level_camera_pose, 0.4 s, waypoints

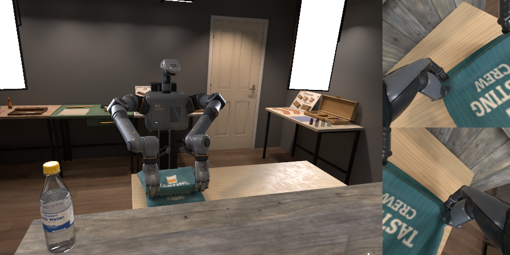R -150 617 1038, -8 94 34, 22 35 -91, 1, tips 19 42 121, 25 60 125, 6 59 124, -13 55 121. L 50 620 1092, -9 93 35, -22 -37 91, 2, tips 14 -40 122, 24 -58 124, 6 -61 125, -13 -54 121. Base. Camera 729, 1 28 96, 100 -3 0
R462654510492594534522535409001t500500500i500500500m500500500r500500500 L512655523491593535478463591002t500500500i500500500m500500500r500500500 B500500500

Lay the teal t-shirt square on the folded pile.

R464658505492593535522536409000t502527486i498479491m500491495r500499500 L513659519491593535478463591000t507472486i498518492m500512495r500500499
